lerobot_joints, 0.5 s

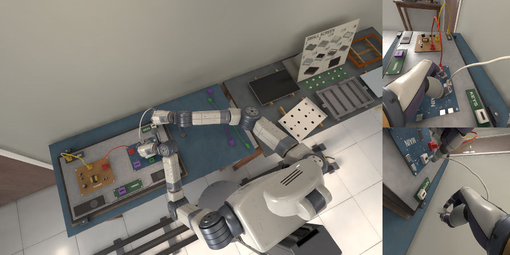R joints 71 -2 -78 67 33 -43 -16, 680 190 133, 73 -5 -68, 13 99 6, 6, tips 15 32 124, 15 62 125, 7 45 62, -10 43 56, -22 42 51. L joints 19 15 -11 112 -24 -99 108, 587 324 88, 65 -4 -76, 3 -100 7, 5, tips 15 -34 124, 16 -62 125, 6 -45 63, -10 -43 56, -22 -42 51. Torso joints 664. Base. Camera 198 294 1166, 29 -21 -93, -49 -87 4
{"right_j1.pos": 70.8, "right_j2.pos": -2.2, "right_j3.pos": -78.0, "right_j4.pos": 67.2, "right_j5.pos": 32.6, "right_j6.pos": -42.7, "right_j7.pos": -16.3, "right_grip.pos": 6, "right_thumb_x.pos": 15.3, "right_thumb_y.pos": 32.5, "right_thumb_z.pos": 123.7, "right_index_x.pos": 15.4, "right_index_y.pos": 62.0, "right_index_z.pos": 124.9, "right_middle_x.pos": 6.6, "right_middle_y.pos": 44.9, "right_middle_z.pos": 62.2, "right_ring_x.pos": -9.9, "right_ring_y.pos": 43.0, "right_ring_z.pos": 56.1, "right_little_x.pos": -21.8, "right_little_y.pos": 41.7, "right_little_z.pos": 50.8, "left_j1.pos": 19.2, "left_j2.pos": 15.0, "left_j3.pos": -11.3, "left_j4.pos": 111.7, "left_j5.pos": -23.5, "left_j6.pos": -99.4, "left_j7.pos": 107.5, "left_grip.pos": 5, "left_thumb_x.pos": 15.1, "left_thumb_y.pos": -33.8, "left_thumb_z.pos": 124.0, "left_index_x.pos": 15.9, "left_index_y.pos": -61.9, "left_index_z.pos": 125.2, "left_middle_x.pos": 6.5, "left_middle_y.pos": -45.0, "left_middle_z.pos": 62.8, "left_ring_x.pos": -9.9, "left_ring_y.pos": -42.9, "left_ring_z.pos": 56.0, "left_little_x.pos": -22.0, "left_little_y.pos": -42.0, "left_little_z.pos": 50.6, "t1.pos": 664.0, "forward.pos": 0.0, "left.pos": 0.0, "turn_left.pos": 0.0}

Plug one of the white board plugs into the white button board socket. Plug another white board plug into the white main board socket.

{"right_j1.pos": 70.8, "right_j2.pos": -2.3, "right_j3.pos": -78.0, "right_j4.pos": 67.2, "right_j5.pos": 32.6, "right_j6.pos": -42.7, "right_j7.pos": -16.3, "right_grip.pos": 0, "right_thumb_x.pos": 15.9, "right_thumb_y.pos": 40.1, "right_thumb_z.pos": 121.5, "right_index_x.pos": 16.4, "right_index_y.pos": 54.4, "right_index_z.pos": 122.8, "right_middle_x.pos": 6.6, "right_middle_y.pos": 45.0, "right_middle_z.pos": 62.2, "right_ring_x.pos": -10.0, "right_ring_y.pos": 43.2, "right_ring_z.pos": 56.0, "right_little_x.pos": -21.2, "right_little_y.pos": 40.9, "right_little_z.pos": 51.3, "left_j1.pos": 17.5, "left_j2.pos": 16.8, "left_j3.pos": -12.5, "left_j4.pos": 112.4, "left_j5.pos": -23.5, "left_j6.pos": -96.3, "left_j7.pos": 106.3, "left_grip.pos": 0, "left_thumb_x.pos": 18.0, "left_thumb_y.pos": -52.7, "left_thumb_z.pos": 117.0, "left_index_x.pos": 19.3, "left_index_y.pos": -42.4, "left_index_z.pos": 118.1, "left_middle_x.pos": 6.5, "left_middle_y.pos": -45.0, "left_middle_z.pos": 62.7, "left_ring_x.pos": -10.0, "left_ring_y.pos": -43.2, "left_ring_z.pos": 56.0, "left_little_x.pos": -21.6, "left_little_y.pos": -42.0, "left_little_z.pos": 50.5, "t1.pos": 664.0, "forward.pos": 0.0, "left.pos": 0.2, "turn_left.pos": 0.0}
